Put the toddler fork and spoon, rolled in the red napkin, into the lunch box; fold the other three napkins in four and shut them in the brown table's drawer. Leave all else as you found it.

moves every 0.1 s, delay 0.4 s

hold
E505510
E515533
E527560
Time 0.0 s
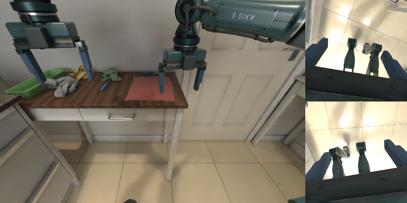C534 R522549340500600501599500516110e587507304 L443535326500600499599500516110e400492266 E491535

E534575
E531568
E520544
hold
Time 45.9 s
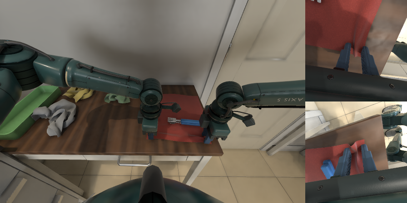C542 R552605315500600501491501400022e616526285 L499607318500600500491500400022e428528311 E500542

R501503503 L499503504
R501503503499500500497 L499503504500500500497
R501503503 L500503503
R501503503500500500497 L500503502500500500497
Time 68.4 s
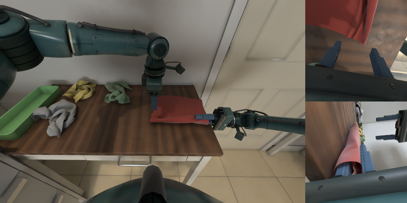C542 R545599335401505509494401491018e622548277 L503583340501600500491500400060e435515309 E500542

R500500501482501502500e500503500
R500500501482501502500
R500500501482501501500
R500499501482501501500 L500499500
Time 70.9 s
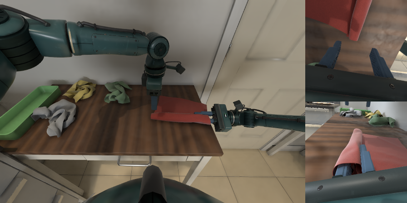C542 R545598338401505509507472596018e621547279 L503583340501600500491500400060e435515309 E500542

R502500504482503503500
R502500505482503503500e501502497
R501500505482503503500e502504495
R502501504483504503500
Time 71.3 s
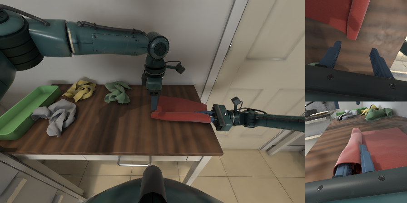C542 R545598339401505513513498599018e621547278 L503583340501600500491500400060e435515309 E500542

R502500504483504503500
R501499504482503503500
R501500504482503503500
R501500504482503504500e501502498
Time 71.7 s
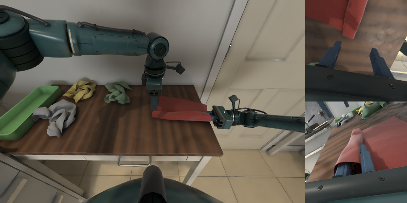C542 R546599341401505516517526595018e621549278 L503583340501600500491500400060e435515309 E500542

R501500504483503504500
R502500504483504504500
R501500505482504504500
R501500504482503504500
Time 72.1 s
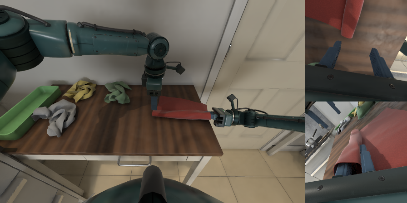C542 R547599343402505520520551584018e621548278 L503583340501600500491500400060e435515309 E500542

R501500505483503504500
R502500505483503504500e501502498
R502500504483503505500
R502500503484503505500
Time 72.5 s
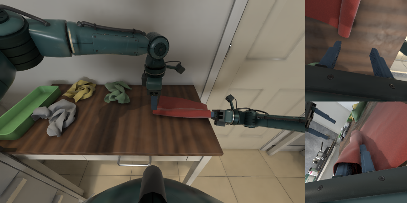C542 R547599345403505523520573566018e621548278 L503583340501600500491500400060e435515309 E500542

R500500502490502503500
hold
hold
R500499500500500500500
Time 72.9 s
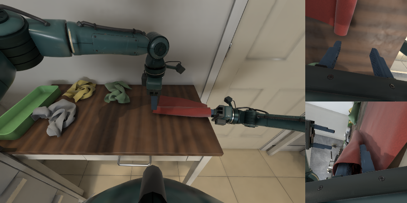C542 R548598347404505526517589543018e621548278 L503583340500600500491500400060e435515309 E500542

hold
hold
R501500501494501502500
R502499503489502503500
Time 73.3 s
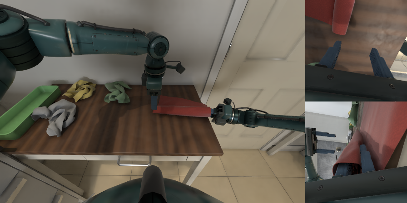C542 R548598347404505528515593535018e621548278 L503582340501600500491500400060e435515309 E500542

R502499504485502504500
R501500504483502505500
R501500504483502506500e499504501
R501500504483502506500
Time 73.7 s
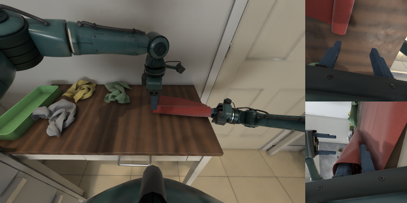C542 R548598348404505528514595529018e621548278 L503583340501600500491500400060e435515309 E500542

R502501503483501505500
R501500504483501505500
R501499504483501505500
R500500503483501506500
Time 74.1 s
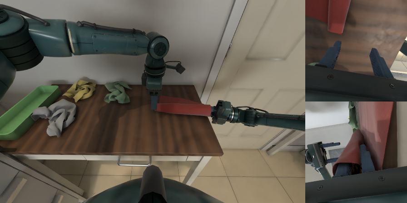C542 R549598350405505529506600504018e621548278 L503583340501600500491500400060e435515309 E500542

R501500503483501506500
R501500504482501505500
R501499504483501505500
R500500503485501505500
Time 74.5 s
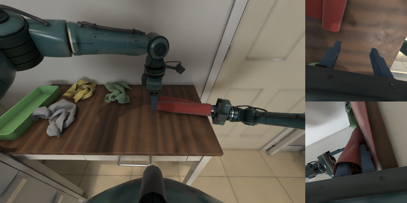C542 R549598351405505529499597478018e620547280 L503583340500600500491500400060e435515309 E500542

R501500502488501504500
R501500502491501503500
hold
R500500501499500500500
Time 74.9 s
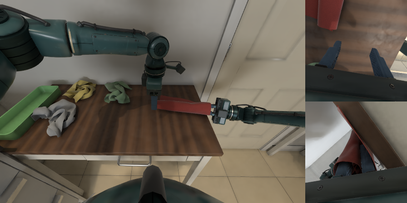C542 R550598353405505529490588453018e619547282 L503583340501600500491500400060e435515309 E500542

R500500500
hold
hold
hold
